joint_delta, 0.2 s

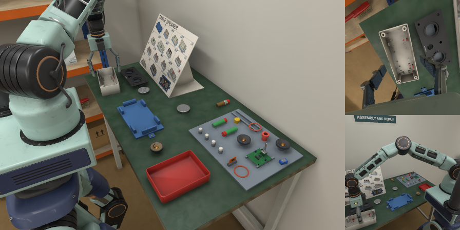R joints -48 66 39 70 -43 58 8, 251 580 82, 0 0 -100, 100 -9 0, 110. Torso joints 413. Base. Camera 119 -537 635, 31 72 -62, 91 -42 -3

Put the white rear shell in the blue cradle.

R496507498493499499499500 B500500500
